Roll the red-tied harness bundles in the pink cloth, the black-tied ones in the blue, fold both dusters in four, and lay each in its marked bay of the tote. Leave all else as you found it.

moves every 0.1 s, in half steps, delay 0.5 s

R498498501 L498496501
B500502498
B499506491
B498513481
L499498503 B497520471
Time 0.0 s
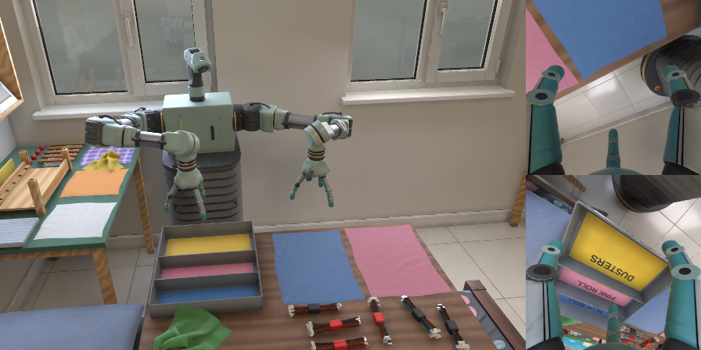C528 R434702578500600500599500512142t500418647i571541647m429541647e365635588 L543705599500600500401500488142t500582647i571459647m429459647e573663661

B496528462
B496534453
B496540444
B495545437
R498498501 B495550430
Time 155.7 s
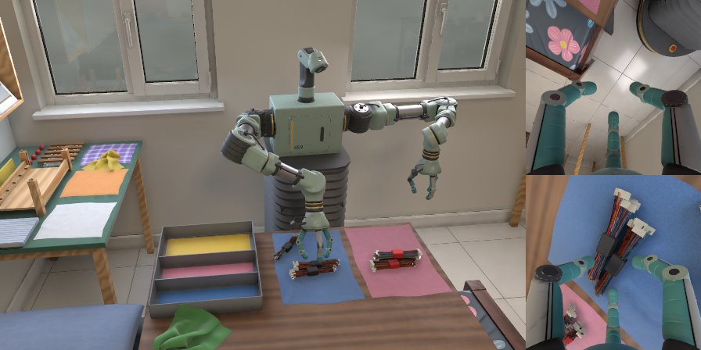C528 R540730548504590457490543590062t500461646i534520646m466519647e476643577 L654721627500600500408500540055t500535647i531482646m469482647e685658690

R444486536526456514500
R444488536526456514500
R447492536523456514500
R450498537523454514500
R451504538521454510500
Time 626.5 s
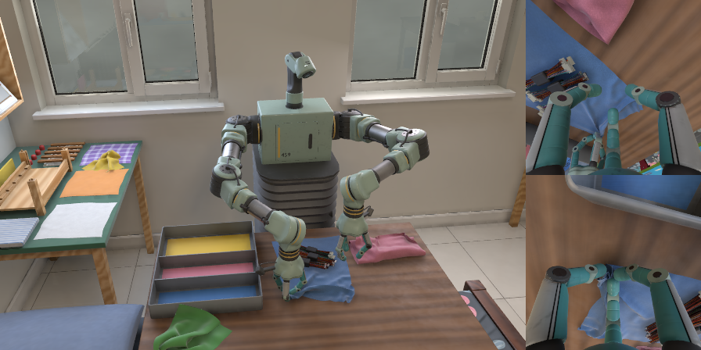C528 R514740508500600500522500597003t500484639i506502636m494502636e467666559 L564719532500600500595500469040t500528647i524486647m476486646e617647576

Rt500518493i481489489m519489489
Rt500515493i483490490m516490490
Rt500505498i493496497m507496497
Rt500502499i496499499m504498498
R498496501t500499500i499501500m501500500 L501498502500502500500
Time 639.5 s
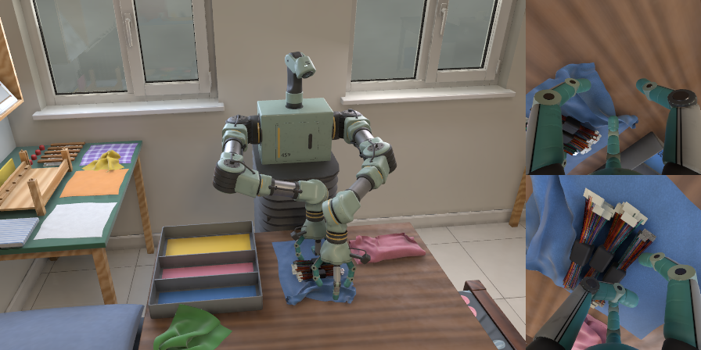C528 R539737545502598481488520597065t500525611i542525647m459524647e470662559 L545727500497598479489479403074t500545647i539478647m461478646e588656569

hold
Rt500500501
Rt500500502
R499498503 L501502502
R499498506 L500506500
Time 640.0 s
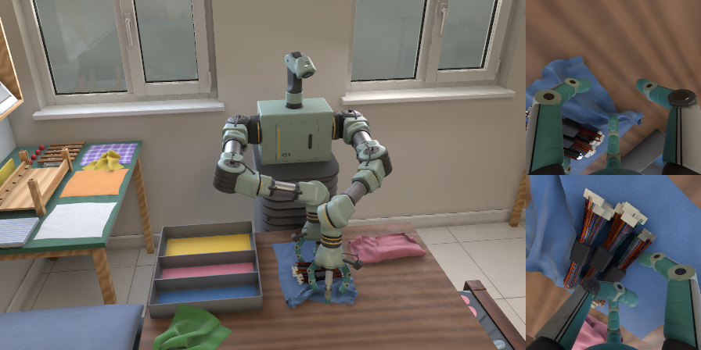C528 R539737543503598481488520597065t500525609i542525647m459524647e470662559 L543729500496598479482478404074t500545647i539478647m461478646e586657569

R500498507 L502516499
R499498510t500500499 L502522496
R499498513t500500498 L502528496
R499496513 L501526494
R499498513 L501524497
R499498510t500500501 L500522500
R499502510 L501518502
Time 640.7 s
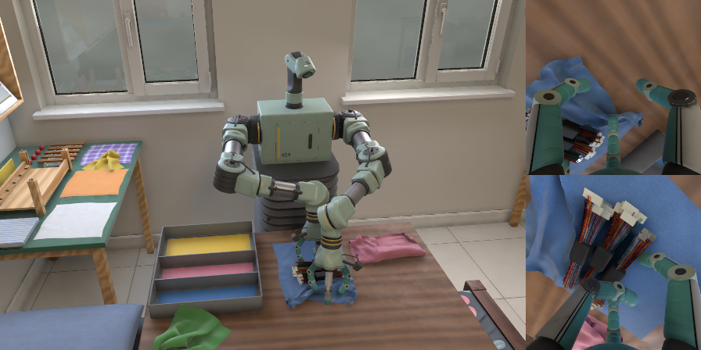C528 R539737544503598480488520597065t500525611i542525647m459524647e470662559 L543731499496598479482478404074t500545647i539478647m461478646e585659569

R499504510t500500502 L500514504
R498506508 L500510504
R499506506 L500506504
Rt500500498
R499502503
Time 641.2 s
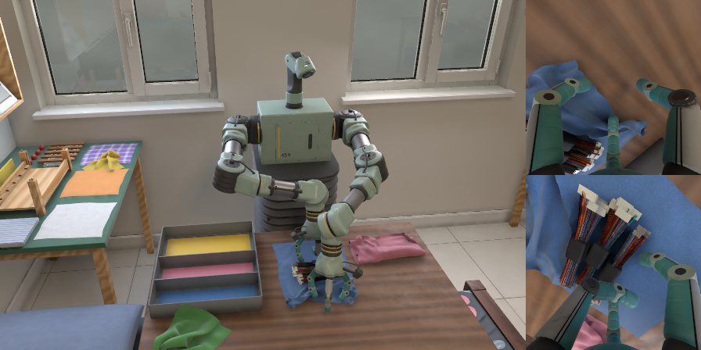C528 R539737545503598480488520597065t500525610i542525647m459524647e470662559 L543736498496598479482478404074t500545647i539478647m461478646e583663568

hold
Li501499500
Rt500500501
hold
Rt500500502 Lm499499501
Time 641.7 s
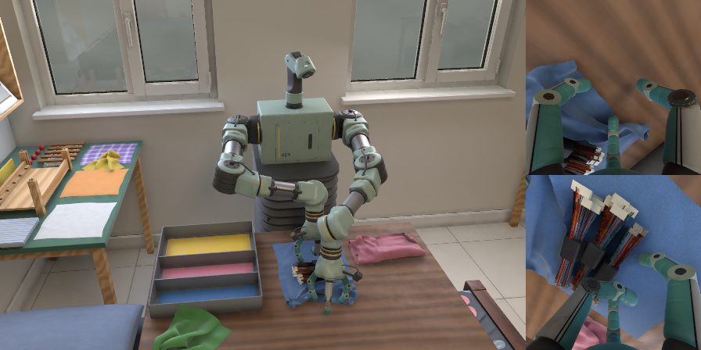C528 R539738546503598480488520597065t500525610i542524647m459524647e470662559 L543738498496598479482478404074t500545647i539478647m461478646e583664568

R500500507
R500500512
R499500520t500500498
R496500524 Li501499500
R497500528
R496500531
R496500531 Lm498498500
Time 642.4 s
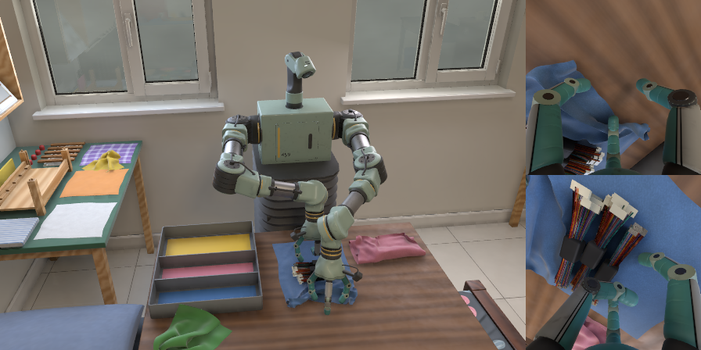C528 R539738547503598480488520597064t500525611i542523646m459524647e470662559 L543738498496598479482478404074t500545647i539478647m461478647e583664569

R496500534
R496500531
R497500533
R496500531
R496500531
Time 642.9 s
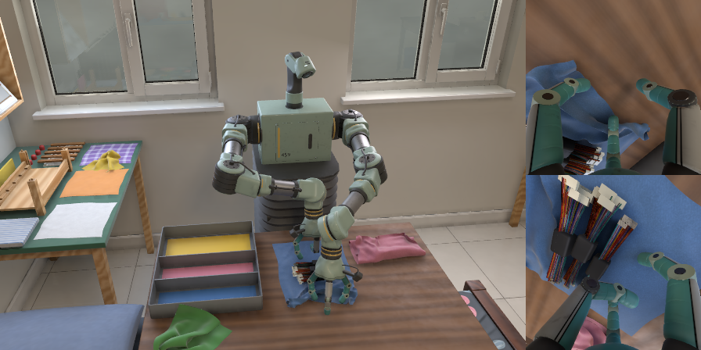C528 R538738552503598480488520597064t500525609i542523646m459523647e469663559 L543738498496598479482478404075t500545647i540477646m461478647e583664568

R497500528
R496500524 Lm498498501
hold
hold
hold
